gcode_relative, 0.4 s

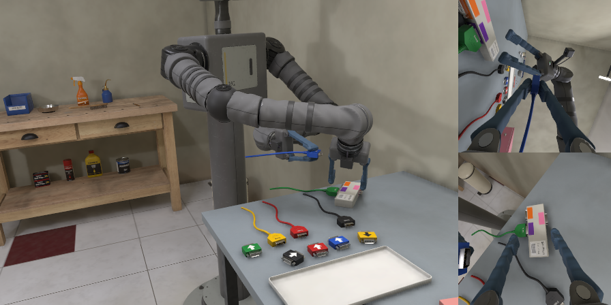R 604 -79 69, -29 47 -83, 92 37 -11, 74. L 511 -126 149, 96 -27 0, 0 1 100, 14. Camera 1143 -1040 492, -70 65 -29, 69 72 -6

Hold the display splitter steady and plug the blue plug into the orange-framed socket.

T1 G91 G1 X-0.4 Y0.6 Z-25.6
T2 G91 G1 X0.0 Y0.0 Z0.0 A0.0 B0.0 C0.0 S0.0
